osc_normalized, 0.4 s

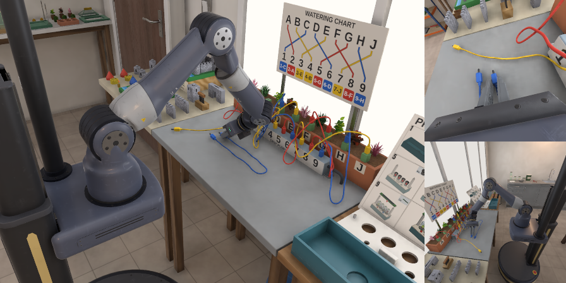R 538 151 840, -9 71 -70, 99 12 -1, 12. Base. Camera -159 -787 1532, 48 70 -53, 83 -55 1

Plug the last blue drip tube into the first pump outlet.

[0.004, 0.000, -0.013, -0.002, 0.003, 0.004, 0.53, 0.000, 0.000, 0.000]
